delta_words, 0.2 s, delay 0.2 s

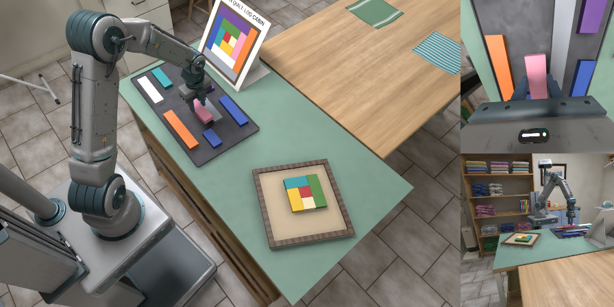R -117 891 742, 0 100 1, 77 0 63, 39. Base. Camera 973, 1 86 51, 100 -1 0

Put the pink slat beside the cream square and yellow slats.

R right 16 up 4 near 18 ccw 1 close 4 B500500500
